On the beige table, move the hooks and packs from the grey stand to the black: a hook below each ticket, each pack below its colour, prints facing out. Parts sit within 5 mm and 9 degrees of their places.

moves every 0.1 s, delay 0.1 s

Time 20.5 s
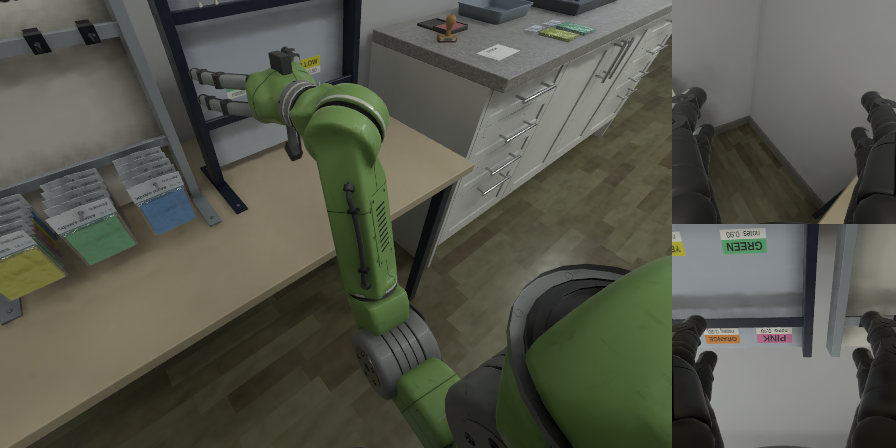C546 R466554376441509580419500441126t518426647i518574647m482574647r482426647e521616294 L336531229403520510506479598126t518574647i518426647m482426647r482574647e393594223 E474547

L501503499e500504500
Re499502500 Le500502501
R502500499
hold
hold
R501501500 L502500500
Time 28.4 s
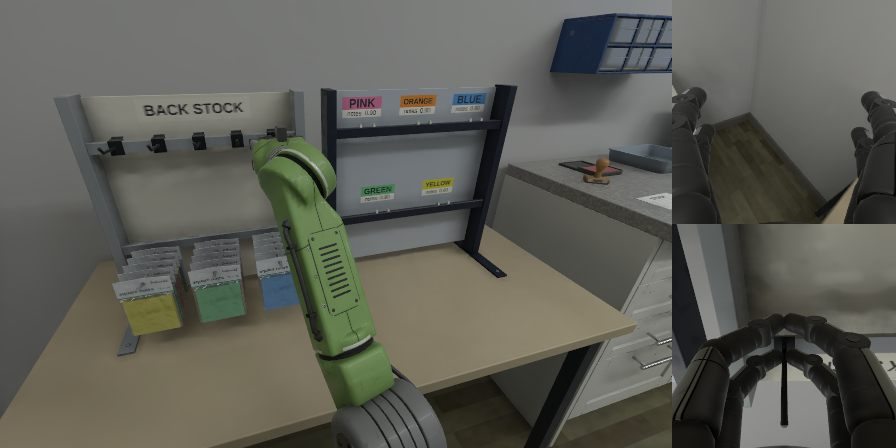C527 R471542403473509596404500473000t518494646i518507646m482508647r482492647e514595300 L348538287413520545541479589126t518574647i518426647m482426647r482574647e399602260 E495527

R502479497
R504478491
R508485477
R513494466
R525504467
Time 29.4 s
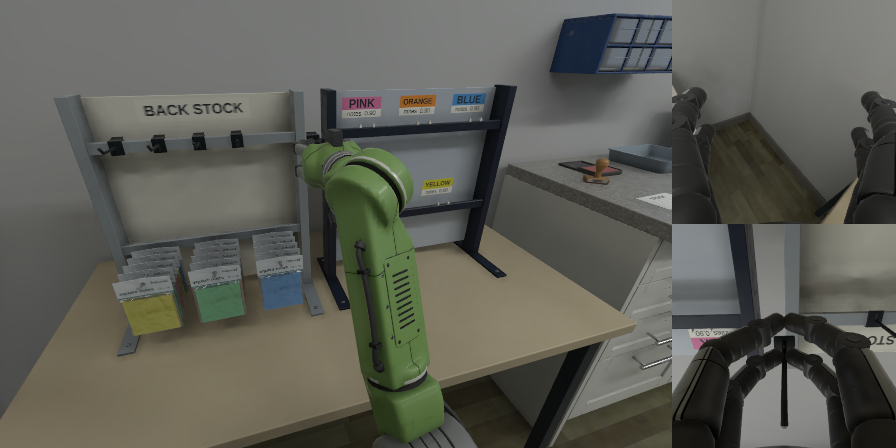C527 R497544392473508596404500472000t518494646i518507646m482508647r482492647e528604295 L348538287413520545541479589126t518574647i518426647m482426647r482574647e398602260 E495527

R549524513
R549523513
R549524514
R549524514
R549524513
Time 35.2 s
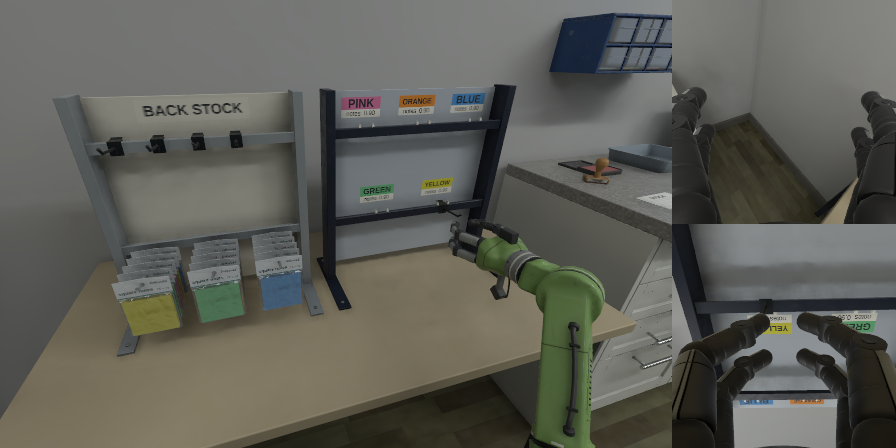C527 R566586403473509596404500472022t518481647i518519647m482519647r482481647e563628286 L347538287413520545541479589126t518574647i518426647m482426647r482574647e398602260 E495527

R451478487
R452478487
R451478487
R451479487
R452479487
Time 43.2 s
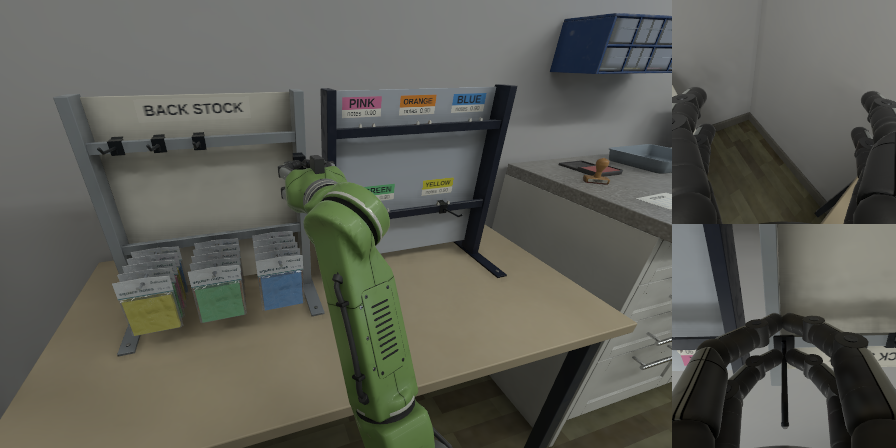C527 R487552389472509596404500472000t518493646i518506646m482508647r482491647e525610290 L348538287413520545541479589126t518574647i518426647m482426647r482574647e399602260 E495527

R543527512
R543527512
R542528512
R542528511
R541527512
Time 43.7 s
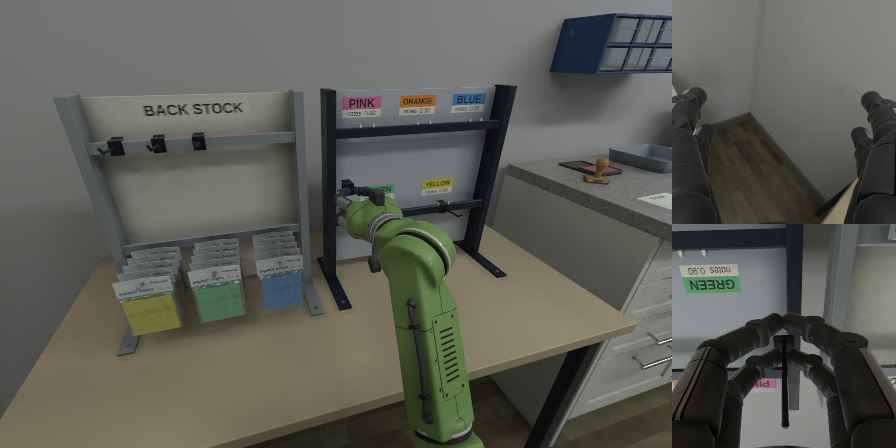C527 R513569397472509596404500472000t518493646i518506646m482508647r482491647e541622287 L348538287413520545541479589126t518574647i518426647m482426647r482574647e398602260 E495527

R539525514
R534523518
R528521522
R521517521
R514512516
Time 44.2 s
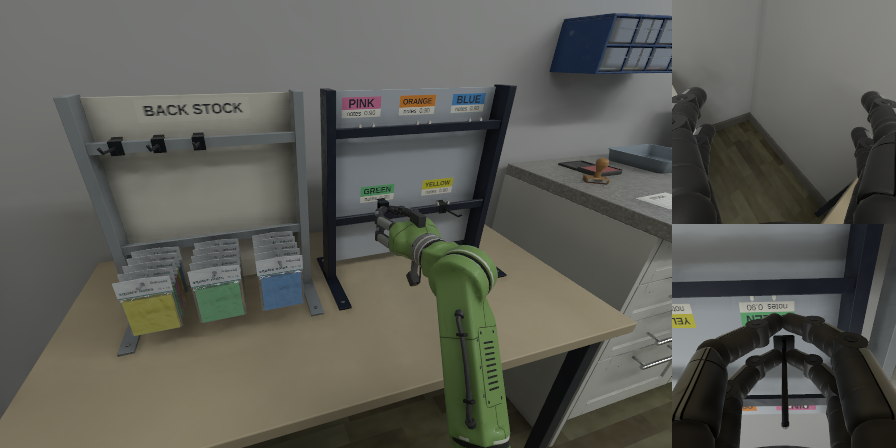C527 R529581406472509596404500472000t518493646i518506646m482508647r482491647e548626287 L347538287413520545541479589126t518574647i518426647m482426647r482574647e398602260 E495527

R508506509
R503502503e501504505 Le502500501
hold
hold
Ri500497498
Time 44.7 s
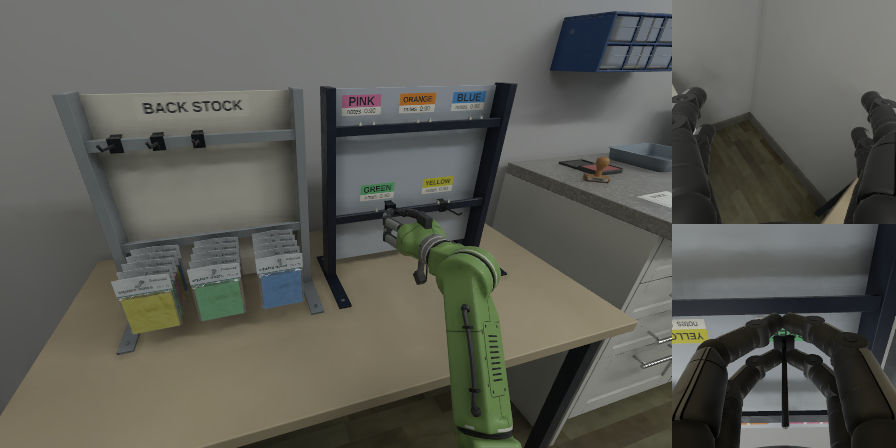C527 R533584411472509596404500472000t518493646i518506646m482508647r482491647e549626290 L347537287413520545541479589126t518574647i518426647m482426647r482574647e399601260 E495527

Rt500501499
hold
hold
Rt500502499
R500499500i500496499
hold
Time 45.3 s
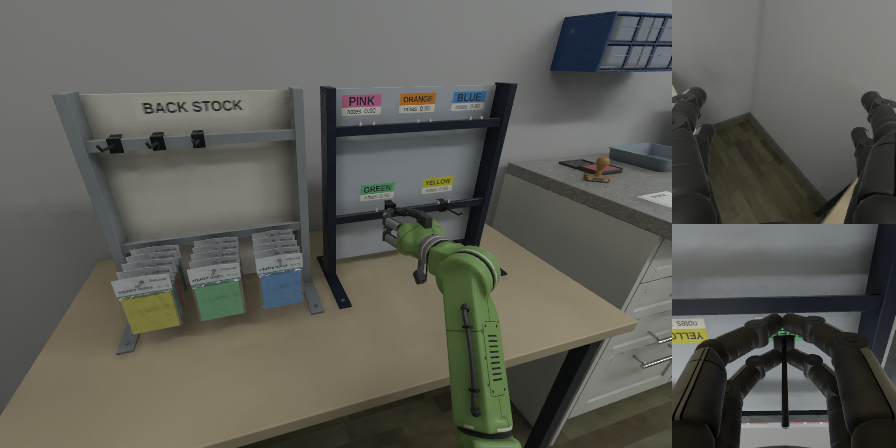C527 R533584411472509596404500472000t518493646i518506646m482508647r482491647e549626290 L347537287413520545541479589126t518574647i518426647m482426647r482574647e399601260 E495527

hold
R499500505
R497500513
R496500519501500501500
R495501520
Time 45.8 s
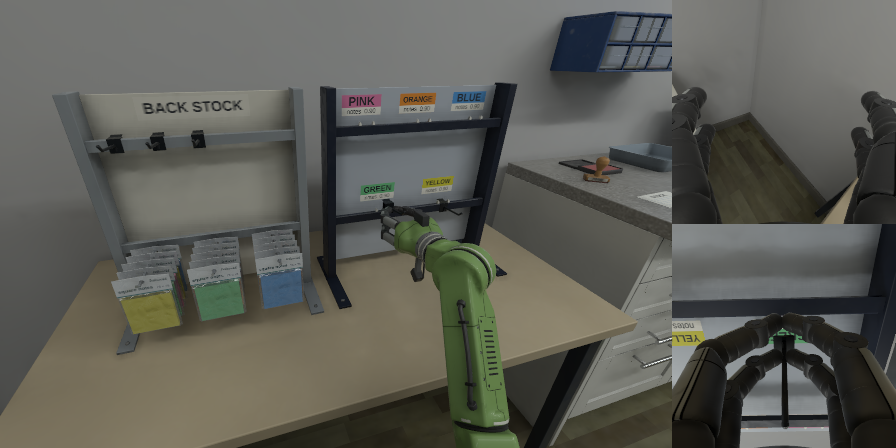C527 R532584415472509596404500472000t518493646i518506646m482508647r482491647e549624294 L347537287413520545541479589126t518574647i518426647m482426647r482574647e399601260 E495527

R496505515
R498509507501500500500
R500512502
R501513500
R501513499
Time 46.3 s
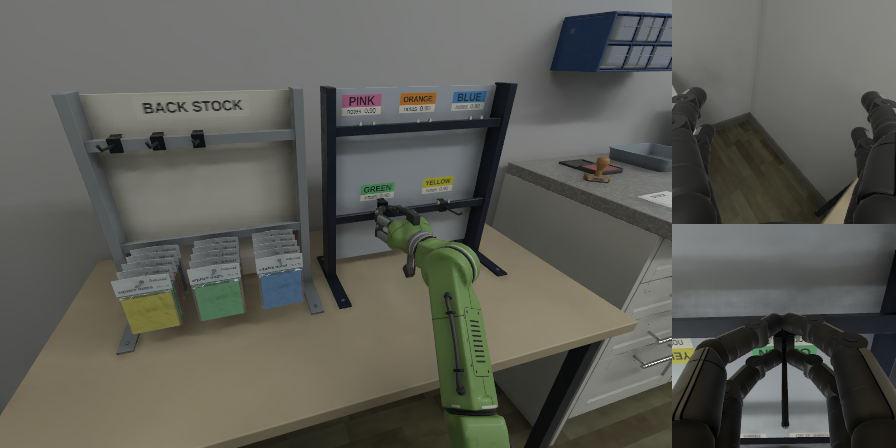C527 R530588421472507596404500472000t518493646i518506646m482508647r482491647e548625295 L347537287413520545541479589126t518574647i518426647m482426647r482574647e399601260 E495527

R501511499
R501506499
hold
Rt500498500i500501499m500499499r500501499
Rt500492500i500509500m500506499r500495499
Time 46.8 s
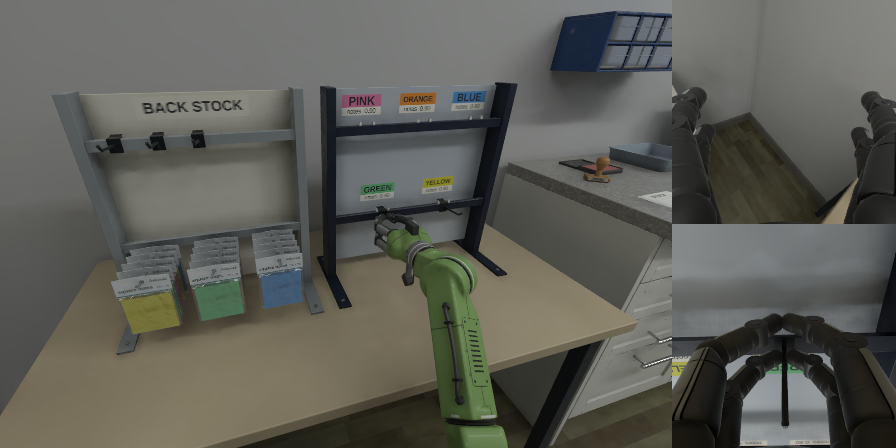C527 R531593421472507596404500472000t518492646i518506646m482508647r482491647e548626294 L347537287413520545541479589126t518574647i518426647m482426647r482574647e399601260 E495527

Rt500489501i500514501m500510500r500491500
Rt500491501i500512501m500510500r500490500
Rm500506501r500494501
Ri500502500
hold
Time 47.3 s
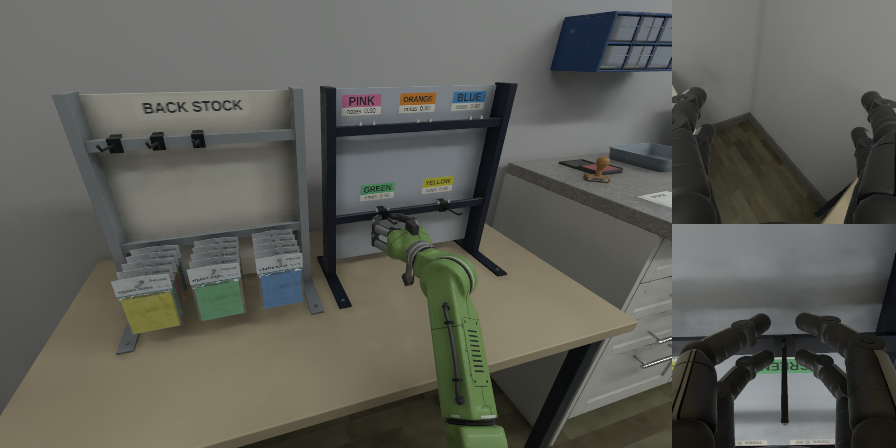C527 R531593421472507596404500472022t518481647i518519647m482519647r482481647e548626294 L347537287413520545541479589126t518574647i518426647m482426647r482574647e399601260 E495527

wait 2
R503499492
R505499482
R508497471499500500500
R511496462
R513496457499500499500
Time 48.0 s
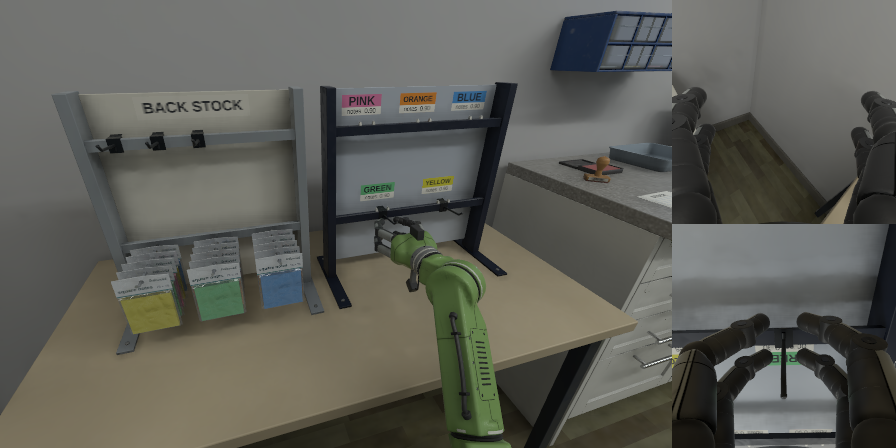C527 R533592412472508596404499472022t518481647i518519647m482519647r482481647e549631286 L347537287413520545541479589126t518574647i518426647m482426647r482574647e399601260 E495527

R511495456
R494488462
R474480470
R461476479
R455475486
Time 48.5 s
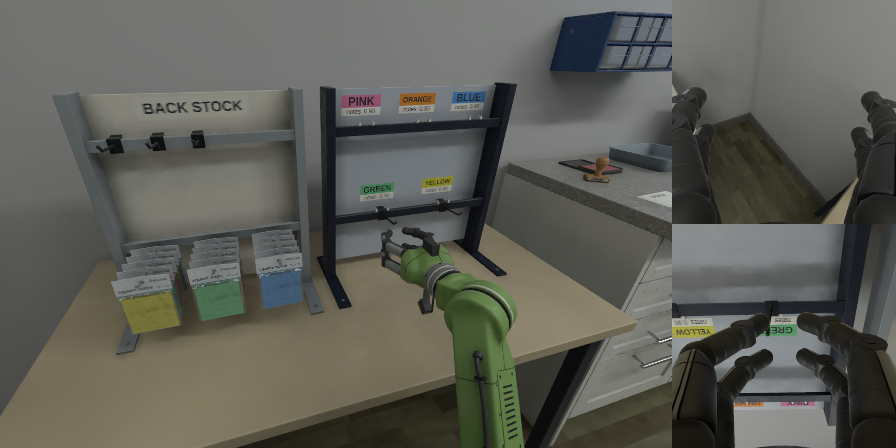C527 R528586392472509596404500472022t518481647i518519647m482519647r482481647e546632276 L347537287413520545541479589126t518574647i518426647m482426647r482574647e399601260 E495527

R453474489
R453473488
R454474488
R454474488
R454474488
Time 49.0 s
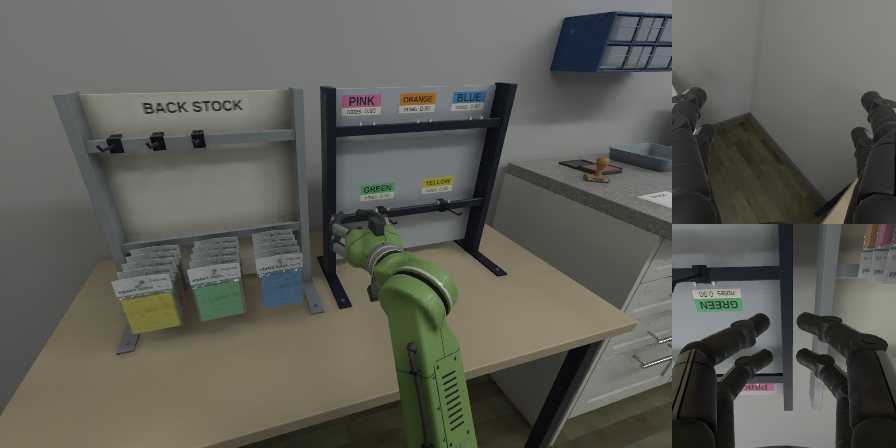C527 R503572386472509596404500472022t518481647i518519647m482519647r482481647e534625280 L347537287413520545541479589126t518574647i518426647m482426647r482574647e399601260 E495527

R454474488
R454474488
R454474488
R454474488
R454474488
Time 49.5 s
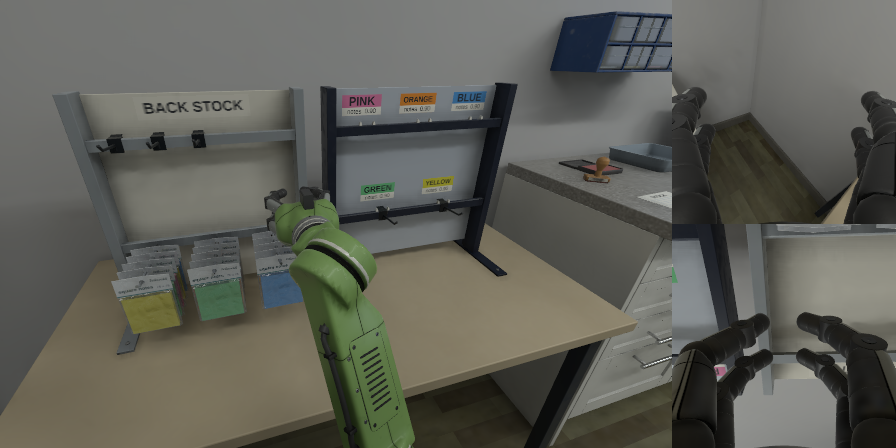C527 R479559381472509596404500472022t518481647i518519647m482519647r482481647e521616283 L348537287413520545541479589126t518574647i518426647m482426647r482574647e399601260 E495527

R454474488
R455474488
R457475488
R462478489
R471483491
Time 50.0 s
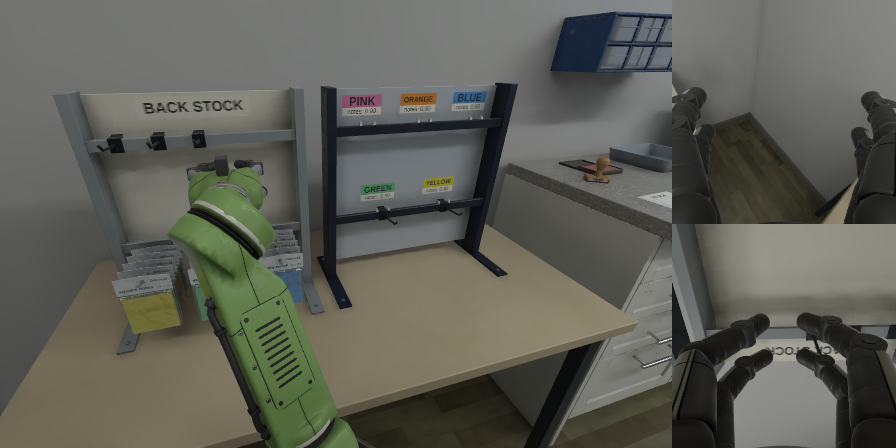C527 R452545375472509596404500472022t518481647i518519647m482519647r482481647e502599283 L348537287413520545541479589126t518574647i518426647m482426647r482574647e399601260 E495527

R482489494
R492494497
hold
hold
hold
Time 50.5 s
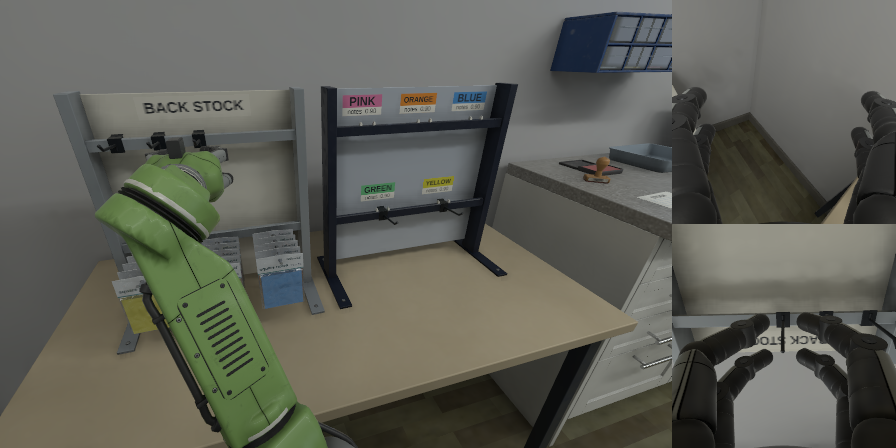C527 R444541373472509596404500472022t518481647i518519647m482519647r482481647e499595283 L348537287413520545541479589126t518574647i518426647m482426647r482574647e399601260 E495527

hold
hold
R502499499
hold
R502499499
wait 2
R500499505
R498500511
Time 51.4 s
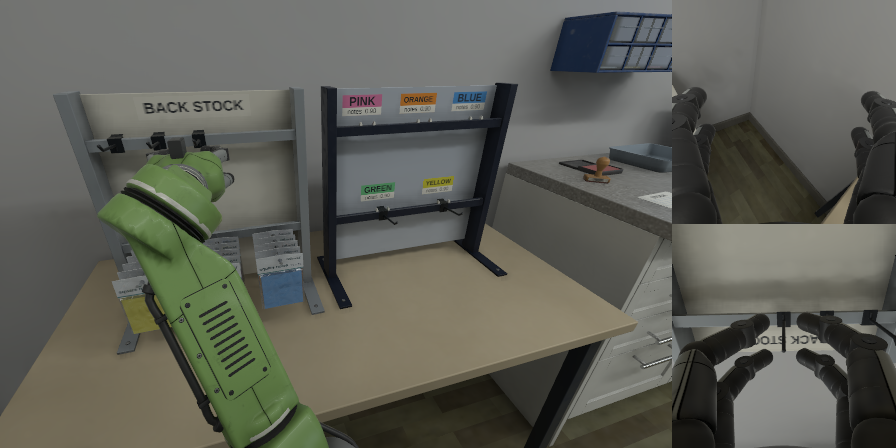C527 R445541373472509596404500472022t518481647i518519647m482519647r482481647e499596283 L348537287413520545541479589126t518574647i518426647m482426647r482574647e399601260 E495527

R495500520
R493500526
R493500527
R494501525
R495500521
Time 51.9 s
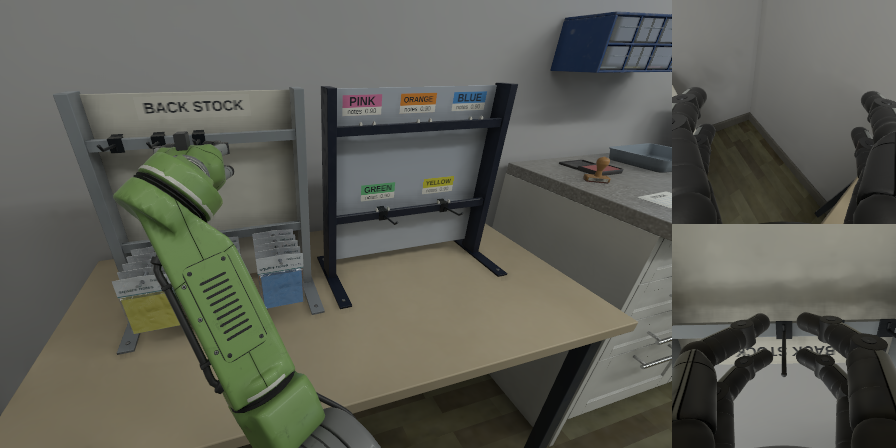C527 R441541386472509596404500472022t518481647i518519647m482519647r482481647e498590290 L348537287413520545541479589126t518574647i518426647m482426647r482574647e399601260 E495527

R496500517
R497500512
R498499507
R500499503
hold
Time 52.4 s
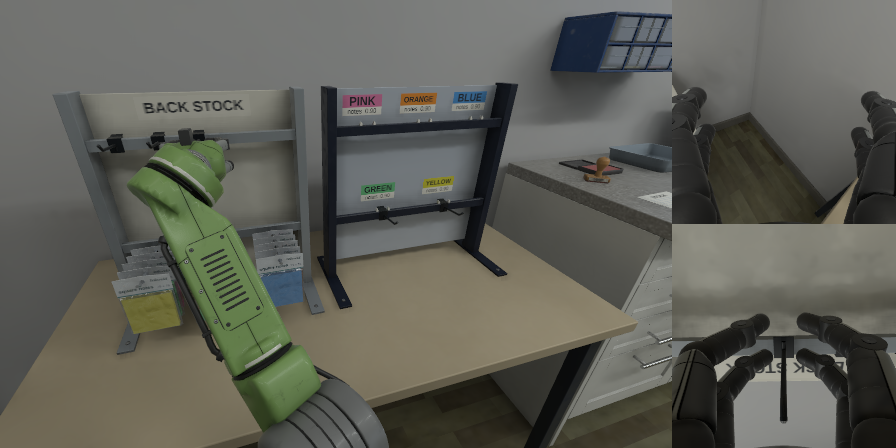C527 R438541394472509596404500472022t518481647i518519647m482519647r482481647e497586293 L348537287413520545541479589126t518574647i518426647m482426647r482574647e399601260 E495527

hold
Rt500503500i500497500m500496500r500503500
Rt500506500i500495500m500494500r500506500
Ri500495500m500494500
Rt500506500i500495500m500494500r500506500
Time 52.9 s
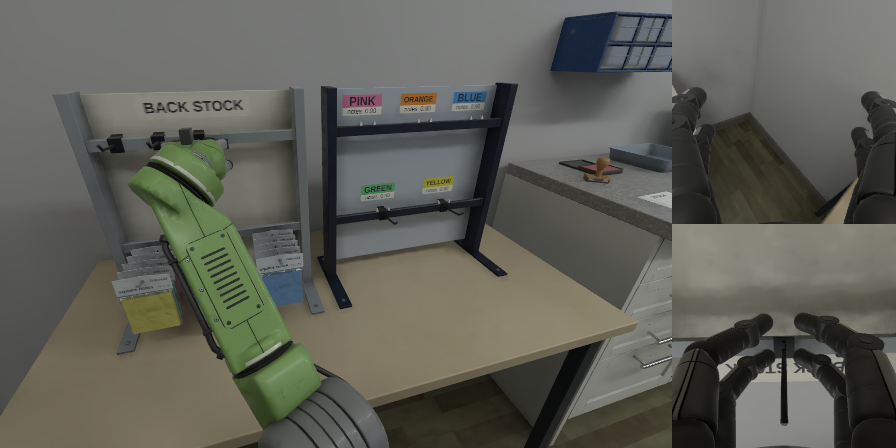C527 R439542394472509596404500472013t518486647i518515647m482514647r482486647e497587293 L348537287413520545541479589126t518574647i518426647m482426647r482574647e399601260 E495527

Rt500505500i500495500m500494500r500506500
Rt500505500i500495500m500494500r500506500
Rt500505500i500495500m500494500r500506500
Rt500505500i500494500m500498500r500501500
Rt500502500i500497500m500497499r500503499
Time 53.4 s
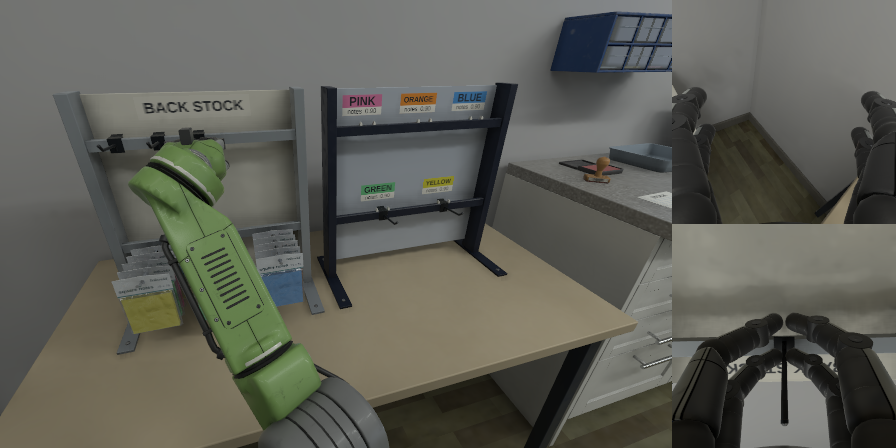C527 R439542394472509596404500472000t518493647i518508647m482509648r482491648e497587293 L348537287413520545541479589126t518574647i518426647m482426647r482574647e399601260 E495527

Rt500503498i500495497m500492496r500508496
Rt500506496i500491495m500487494r500513494
Rt500505497i500492496m500489495r500512495
Rt500502499i500497498m500493497r500507497
hold
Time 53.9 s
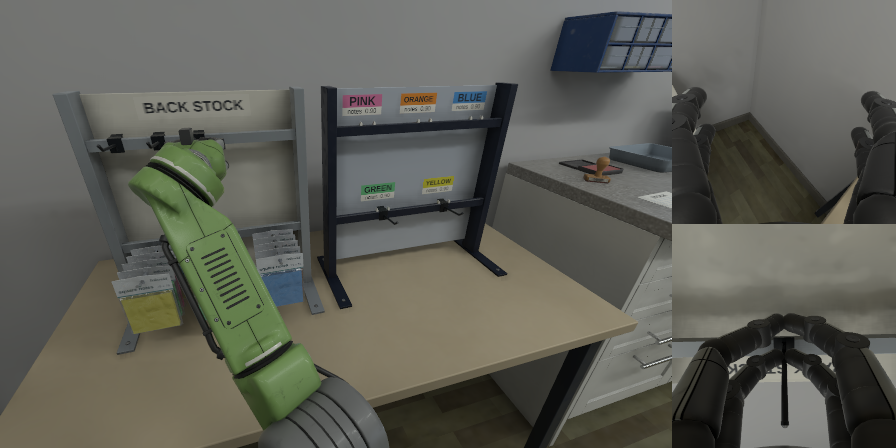C527 R439542394472509596404500472000t518494646i518507646m482508647r482492647e497587293 L348537287413520545541479589126t518574647i518426647m482426647r482574647e399601260 E495527

R501497499
R501491499
R501485499
R502480497
R504478492
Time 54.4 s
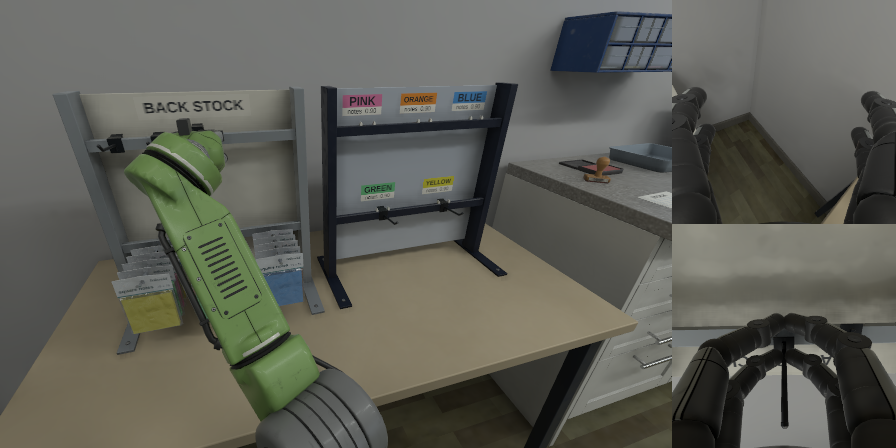C527 R439536394472509596404500472000t518494646i518507646m482508647r482491647e497582293 L348537287413520545541479589126t518574647i518426647m482426647r482574647e399601260 E495527

R508484478
R513493466
R526497467
R539498476
R549499493
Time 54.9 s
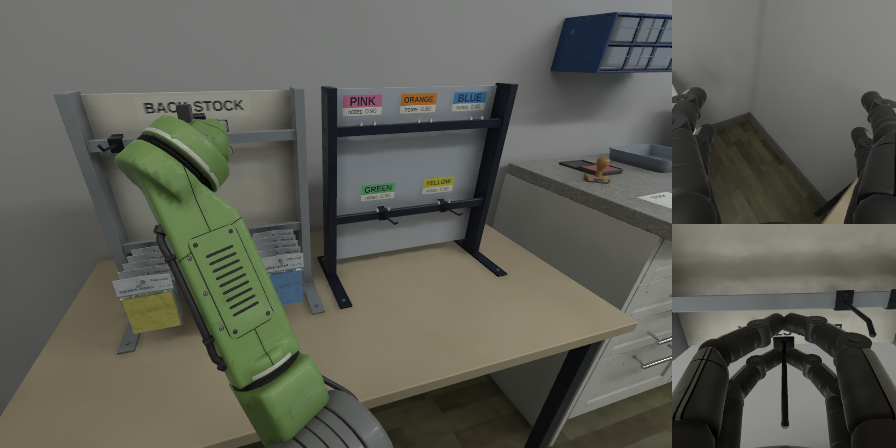C527 R449532380472509596404500472000t518494646i518507646m482508647r482491647e501588288 L348537287413520545541479589126t518574647i518426647m482426647r482574647e399601260 E495527

R553499508
R555499515
R554499515
R554499514
R554499515
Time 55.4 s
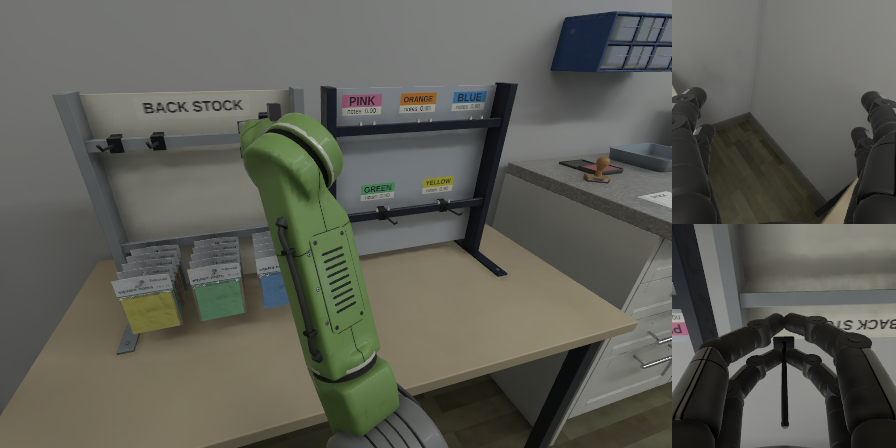C527 R478532387472509596404500472000t518494646i518507646m482508647r482491647e516593293 L348537287413520545541479589126t518574647i518426647m482426647r482574647e399601260 E495527

R554499515
R554499515
R554499514
R554499514
R553499515
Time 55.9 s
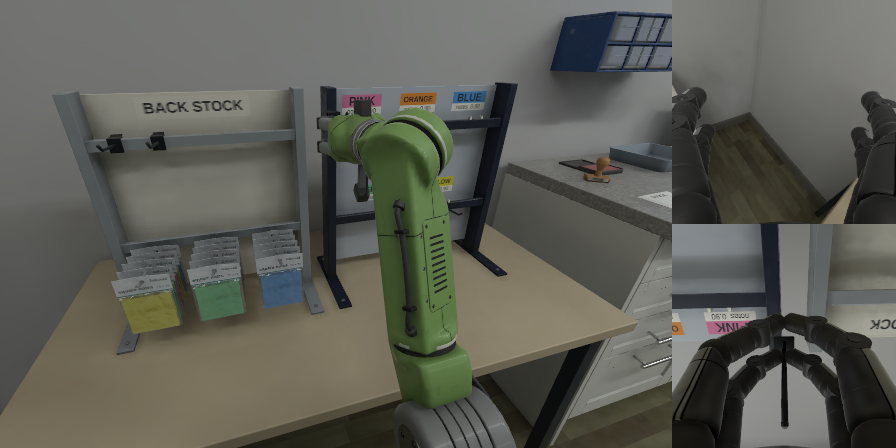C527 R507532395472509596404500472000t518494646i518507646m482508647r482491647e534593298 L348537287413520545541479589126t518574647i518426647m482426647r482574647e399601260 E495527

R553499515
R554500515
R554499514
R553499514
R553500514
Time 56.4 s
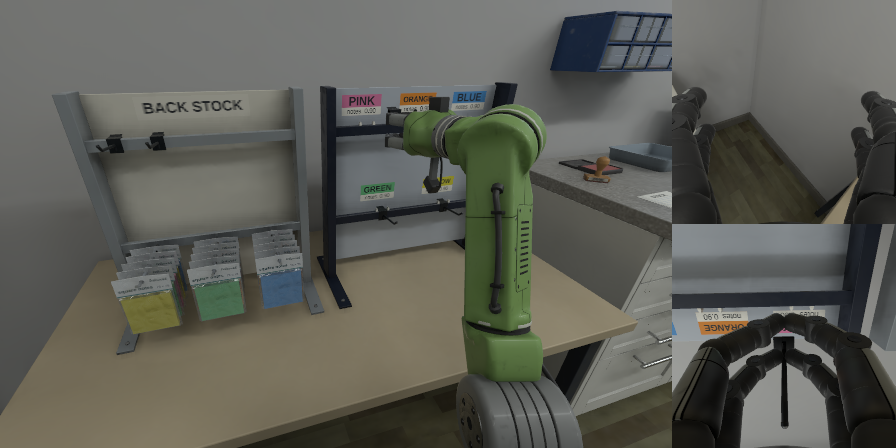C527 R536532404472509595404500472000t518494646i518507646m482508647r482491647e551591302 L347537287413520545541479589126t518574647i518426647m482426647r482574647e398601260 E495527

R554500514
R554499515e531494510 Le502500501
R553499515
R552499514t500501499i500497499
R551500515
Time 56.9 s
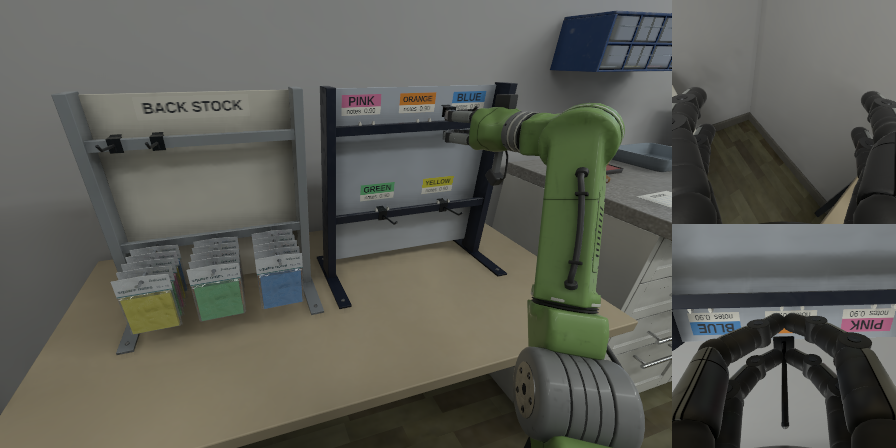C527 R564532412472509595404500471000t518494646i518507646m482508647r482491647e568586306 L347537287413520545541479589126t518574647i518426647m482426647r482574647e399601260 E495527

R547499517t500502499
R540500521
R533501524
R523501521
R513500515
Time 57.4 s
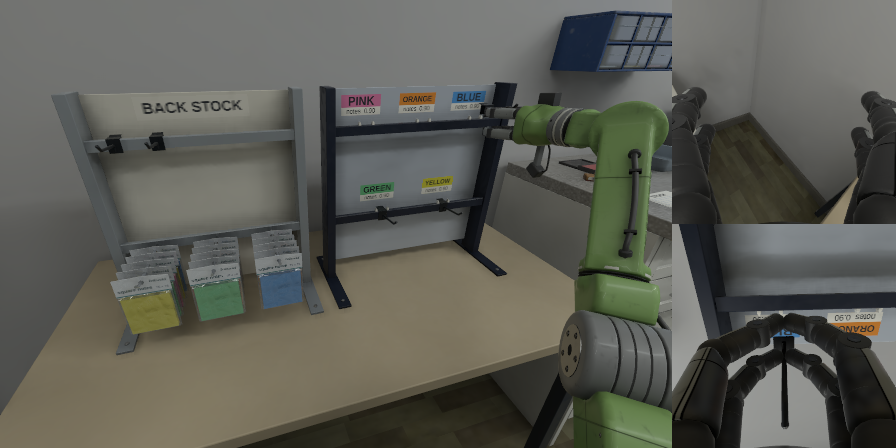C527 R585532424471509595404500471000t518494646i518507646m482508647r482491647e579576310 L347537287413520545541479589126t518574647i518426647m482426647r482574647e398601260 E495527

R505499507
hold
R499500499
hold
hold
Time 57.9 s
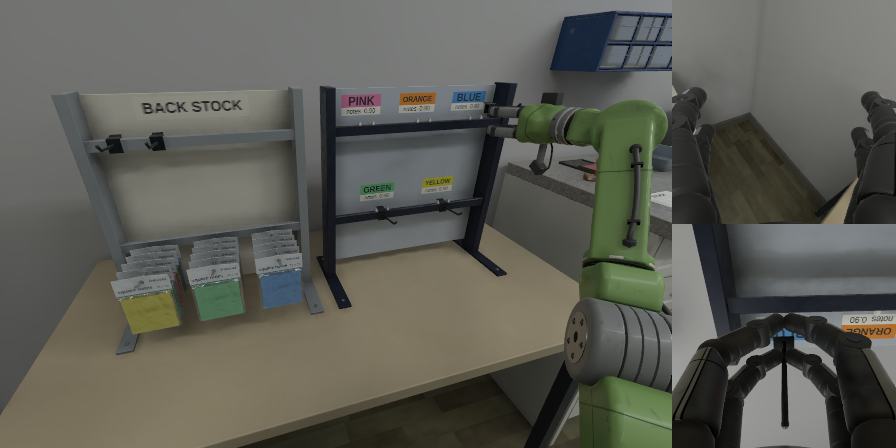C527 R586532426472509596404500472000t518494646i518507646m482508647r482491647e579574311 L347537287413520545541479589126t518574647i518426647m482426647r482574647e399601260 E495527

R500499499
R499499503
R497499509
R495500515
R493499519500500500500
R494502518
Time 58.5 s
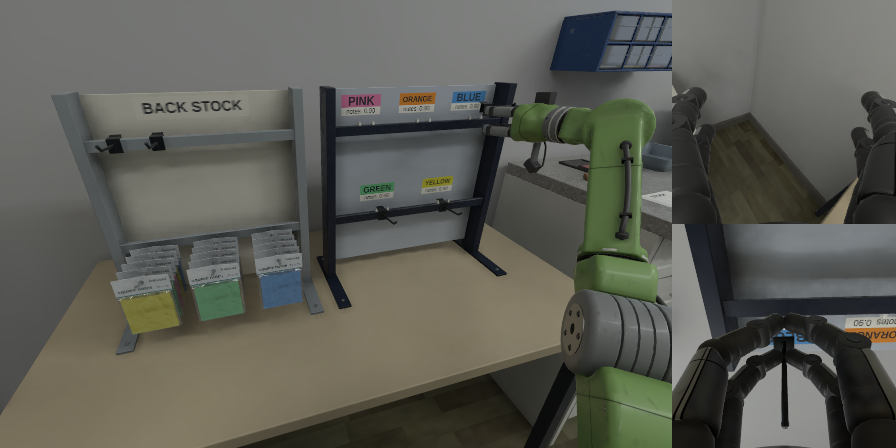C527 R585533430472509595404500472000t518494646i518507646m482508647r482491647e578572313 L347537287413520545541479589126t518574647i518426647m482426647r482574647e399601260 E495527

R496507511500500500500
R499511504
R500513501
R500513499
R500512498
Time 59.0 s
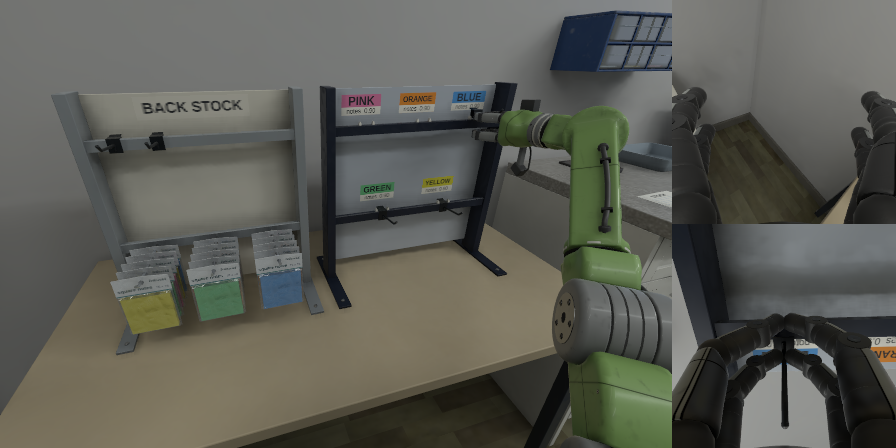C527 R583538436472509595404500471000t518494646i518507646m482508647r482491647e577573315 L347537286413520545541479589126t518574647i518426647m482426647r482574647e399601260 E495527

R500509498
hold
Rt500501500i500498499m500495498r500506498
Rt500495500i500503500m500501499r500499499
Rt500489501i500510501m500508500r500492500
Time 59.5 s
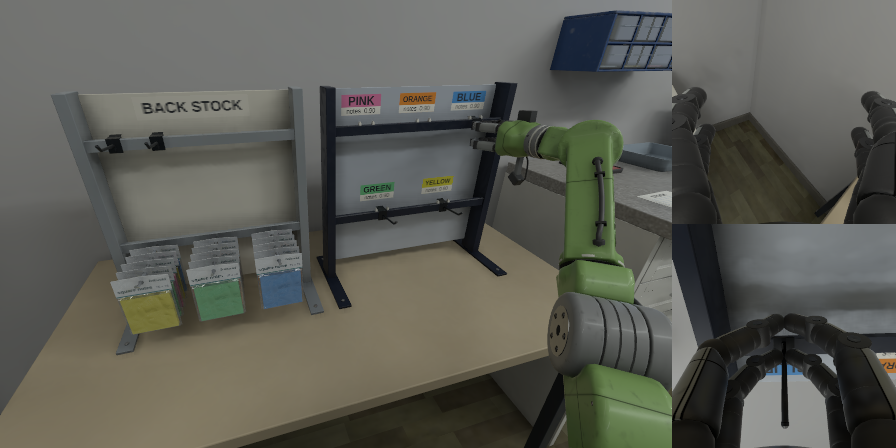C527 R583541436472509595404500472000t518493646i518507646m482508647r482491647e577575315 L347537286413520545541479589126t518574647i518426647m482426647r482574647e399601260 E495527

Rt500488501i500511501m500510500r500490500
Rm500510500r500491500
Rt500497500m500505500r500495500
Ri500502500
hold
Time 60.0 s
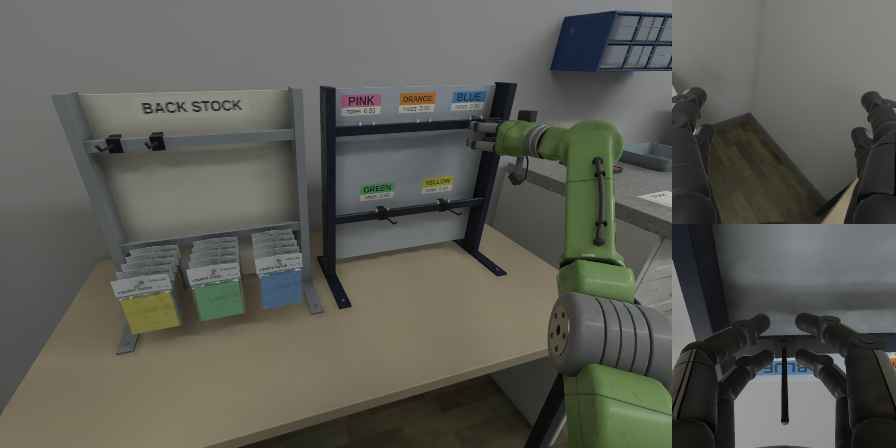C527 R583541436472509595404500471021t518481647i518519647m482519647r482481647e577575315 L347537287413520545541479589126t518574647i518426647m482426647r482574647e399601260 E495527

hold
hold
hold
R500499499
R499499499
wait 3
R502499491
R505498482
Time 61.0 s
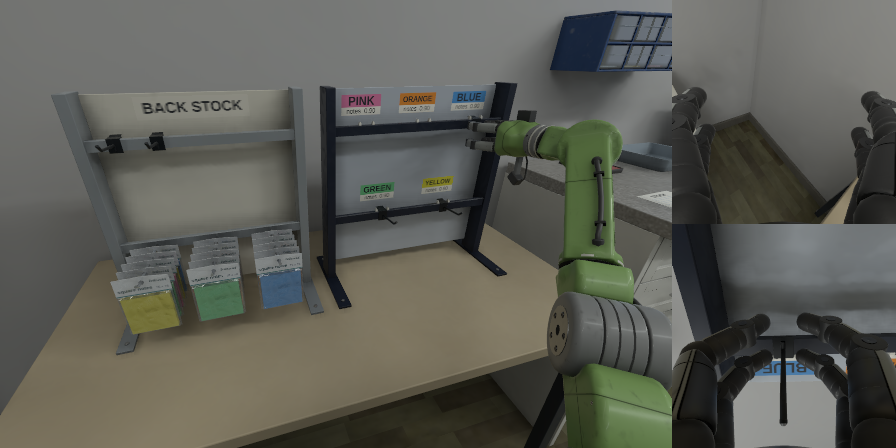C527 R583541436472509595404500471022t518481647i518519647m482519647r482481647e577576314 L347537287413520545541479589126t518574647i518426647m482426647r482574647e399601260 E495527

R509497471
R510496462
R512495456501500501500
R509495455
R491497461
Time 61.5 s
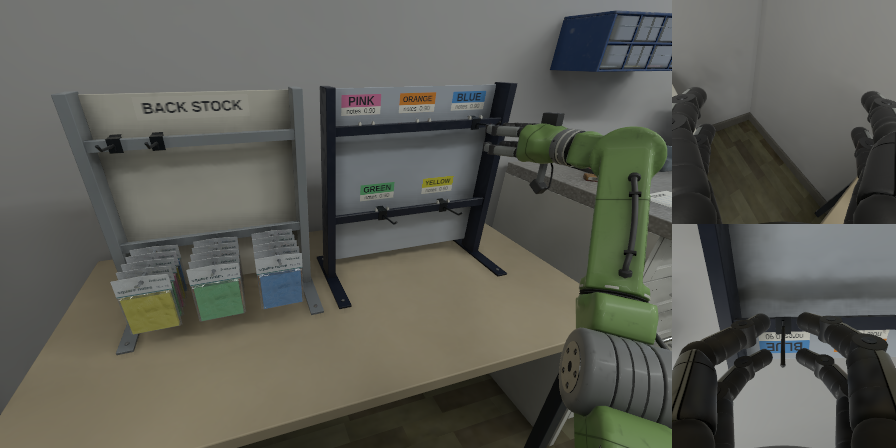C527 R588540417473508596404500473022t518481647i518519647m482519647r482481647e580588305 L347537287413520545541479589126t518574647i518426647m482426647r482574647e399601260 E495527

R469498469
R454499477
R448499483
R446499485
R446499485e469507493
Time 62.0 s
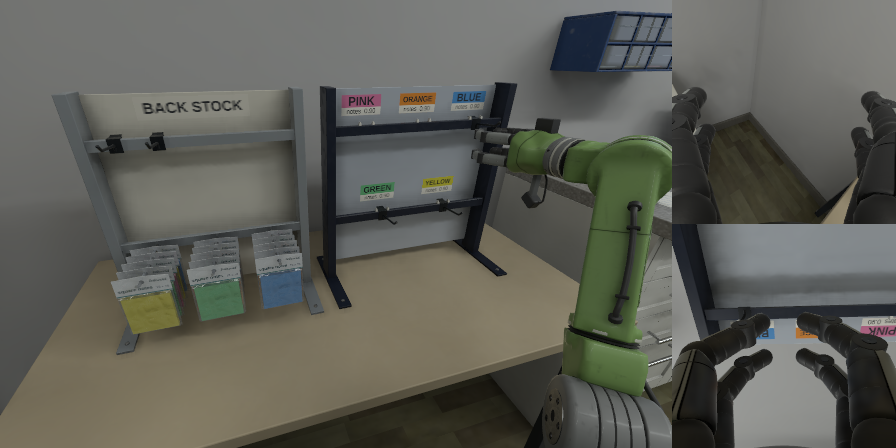C527 R568540404473508596404500473022t518481647i518519647m482519647r482481647e568597301 L347537287413520545541479589126t518574647i518426647m482426647r482574647e399601260 E495527

R447499485e469506493 Le502500501
R447499485
R448500486
R448500486
R448499485
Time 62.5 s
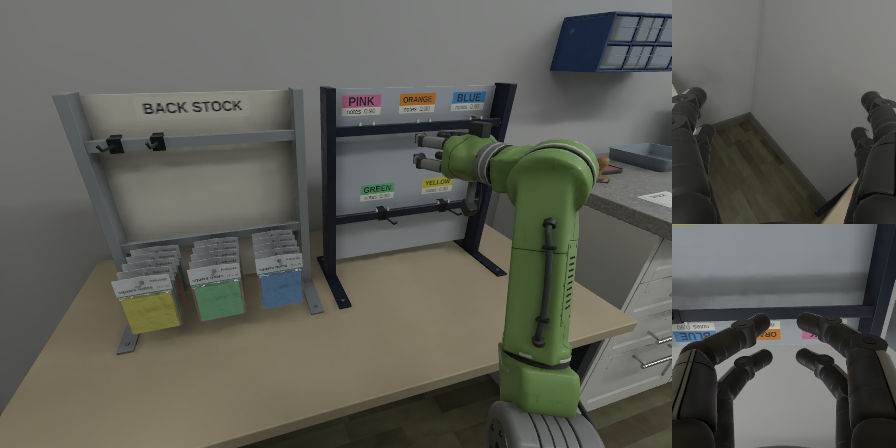C527 R539540396472508596404500472022t518481647i518519647m482519647r482481647e551601297 L347537287413520545541479589126t518574647i518426647m482426647r482574647e399601260 E495527

R448499485
R448500486
R448500486
R448500485
R448500485
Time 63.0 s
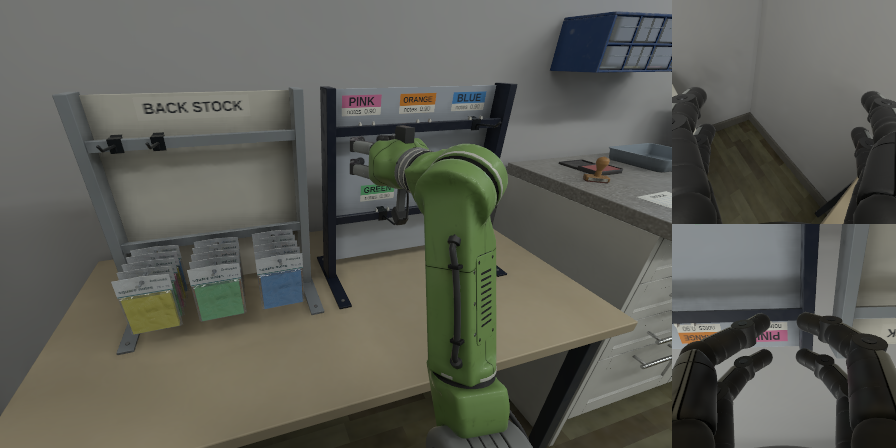C527 R510540389472508596404500472022t518481647i518519647m482519647r482481647e534603294 L347537287413520545541479589126t518574647i518426647m482426647r482574647e399601260 E495527

R449499485e483500495 Le497500503
R449499486
R448500486
R448500485
R449500485
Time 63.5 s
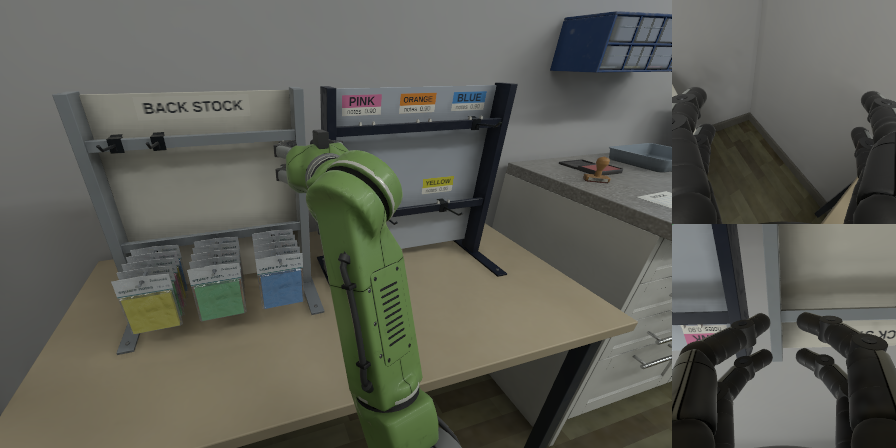C527 R481540382472509596404500472022t518481647i518519647m482519647r482481647e517601289 L348537287413520545541479589126t518574647i518426647m482426647r482574647e399601260 E495527

R449499485
R449499485
R449500485
R449500485e470492492 Le501500500
R449500485
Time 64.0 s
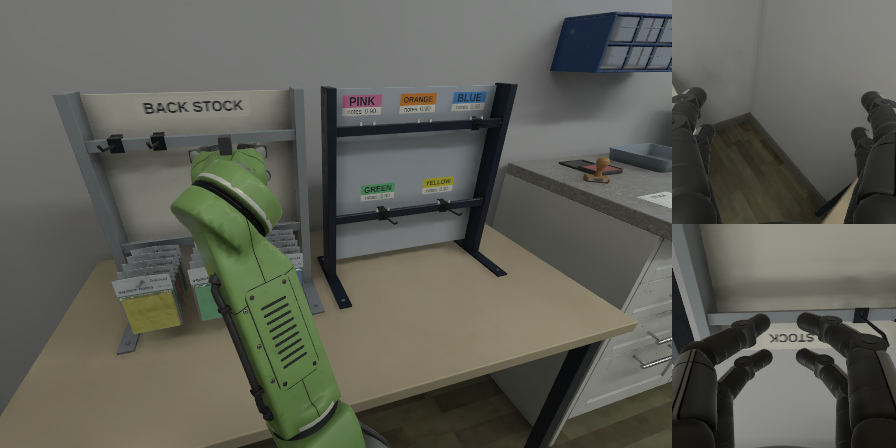C527 R452540374472509596404500472022t518481647i518519647m482519647r482481647e501597283 L348537287413520545541479589126t518574647i518426647m482426647r482574647e399601260 E495527

R452499486
R457499487
R468499490
R479499493
R491500496
